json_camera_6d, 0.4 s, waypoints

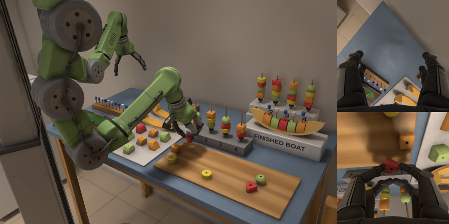R 83 76 1030, 34 68 65, -73 -24 64, 25, tips 18 -21 146, 18 21 146, -18 7 142, -18 -7 142. L -194 -219 1454, 16 80 58, 98 -19 -1, 126, tips 18 74 147, 18 -74 147, -18 -74 147, -18 74 147. Base. Camera 583, -8 -90 -43
{"right": {"position": [0.083, 0.076, 1.030], "rotation": [-0.590, 0.690, -0.420, -0.732, -0.238, 0.638], "gripper": 0.025, "thumb": [0.018, -0.021, 0.146], "index": [0.018, 0.021, 0.146], "middle": [-0.018, 0.007, 0.142], "ring": [-0.018, -0.007, 0.142]}, "left": {"position": [-0.194, -0.219, 1.454], "rotation": [-0.101, -0.576, 0.811, 0.982, -0.190, -0.012], "gripper": 0.126, "thumb": [0.018, 0.074, 0.147], "index": [0.018, -0.074, 0.147], "middle": [-0.018, -0.074, 0.147], "ring": [-0.018, 0.074, 0.147]}, "base": [0.000, 0.000, 0.000]}

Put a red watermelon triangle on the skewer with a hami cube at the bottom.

{"right": {"position": [0.066, -0.012, 1.042], "rotation": [-0.821, 0.559, -0.114, -0.370, -0.369, 0.853], "gripper": 0.010, "thumb": [0.018, -0.009, 0.142], "index": [0.018, 0.005, 0.141], "middle": [-0.018, 0.005, 0.141], "ring": [-0.018, -0.006, 0.141]}, "left": {"position": [-0.194, -0.219, 1.454], "rotation": [-0.102, -0.575, 0.811, 0.982, -0.191, -0.012], "gripper": 0.126, "thumb": [0.018, 0.074, 0.147], "index": [0.018, -0.074, 0.147], "middle": [-0.018, -0.074, 0.147], "ring": [-0.018, 0.074, 0.147]}, "base": [0.000, 0.000, 0.000]}
